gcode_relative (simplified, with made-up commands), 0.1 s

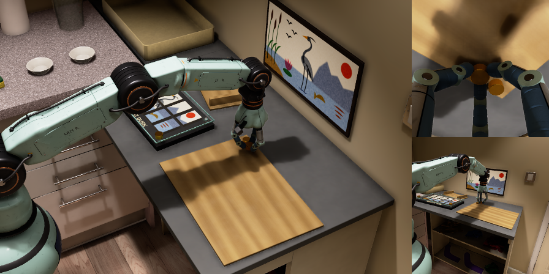R 676 46 42, 0 0 -100, -19 98 0, 19, tips 0 -18 146, 15 9 147, -15 8 146. Base. Camera 72 -1130 1171, 28 71 -64, 93 -37 0

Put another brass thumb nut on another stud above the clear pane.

G91 G1 X-6.2 Y13.7 Z9.5 A0.0 B0.0 C6.6 S4.6
